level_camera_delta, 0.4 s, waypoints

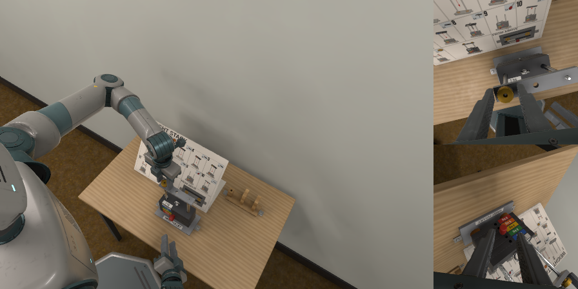R -83 1178 329, -15 53 83, -62 -71 34, 37. L -106 1031 510, 0 100 0, 80 0 -60, 41. Base. Camera 2047, 8 83 56, 100 -9 0

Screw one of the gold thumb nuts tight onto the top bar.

R500500500500500500500 L500500500500437500500 B500500500
